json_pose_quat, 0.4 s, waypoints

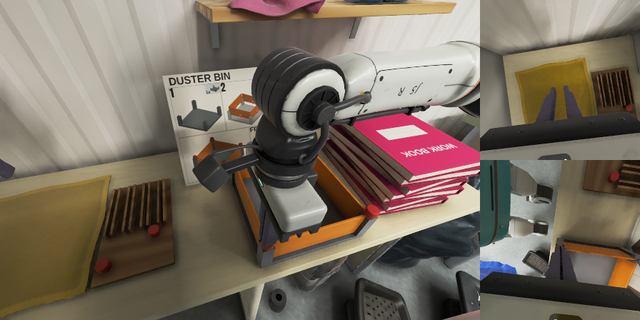R 296 -111 110, 0 -1 -100, 100 2 0, 3. L 534 372 165, 25 1 -97, 2 -100 0, 20. Base. Head -15 42. Camera 150 -22 438, 72 -19 -67, -26 -97 0
{"right": {"position": [0.296, -0.111, 0.110], "rotation": [0.001, 0.699, 0.715, -0.003], "gripper": 0.003}, "left": {"position": [0.534, 0.372, 0.165], "rotation": [0.002, -0.992, -0.008, -0.128], "gripper": 0.020}, "base": [0.000, 0.000, 0.000], "head": [-0.263, 0.734]}

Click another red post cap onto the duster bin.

{"right": {"position": [0.295, -0.111, 0.107], "rotation": [0.000, 0.698, 0.716, -0.004], "gripper": 0.006}, "left": {"position": [0.535, 0.372, 0.165], "rotation": [0.002, -0.992, -0.008, -0.127]}}
